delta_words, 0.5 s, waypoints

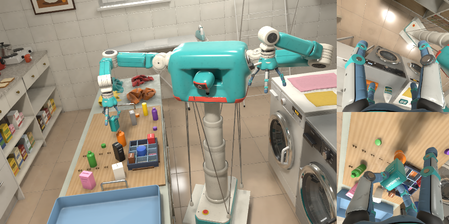R -407 784 1455, -1 100 -7, 97 -1 -24, 26, tips 0 -19 123, 86 0 117, 0 21 123, -83 0 119. L 369 573 1228, 0 100 0, -95 0 31, 126, tips 0 73 123, 73 0 123, 0 -73 123, -73 0 123. Base. Camera 996, -6 47 88, 99 12 0

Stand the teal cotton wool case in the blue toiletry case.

R right 94 down 21 near 129 ccw 16 close 15t500514493i500500500m500480490r496500498 L right 1 down 1 near 1 B500500500
